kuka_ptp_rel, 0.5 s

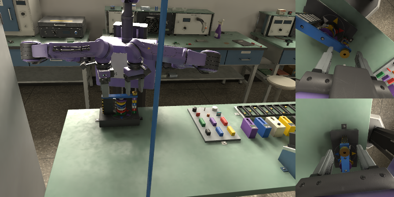R joints 108 38 97 126 72 118 121, 330 -70 171, 0 0 -100, -94 -34 0, 60. L joints 111 38 96 131 -27 -115 -13, 301 70 170, 0 1 -100, -57 82 1, 60. Torso joints 621. Base. Camera 1267 162 698, -86 -2 -51, -6 100 5

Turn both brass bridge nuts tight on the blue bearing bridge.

R: PTP_REL {A1 10.18, A2 -2.41, A3 3.09, A4 -9.20, A5 5.07, A6 9.61, A7 -8.76}
L: PTP_REL {A1 11.74, A2 -1.73, A3 2.19, A4 -9.48, A5 17.08, A6 -8.44, A7 0.66}
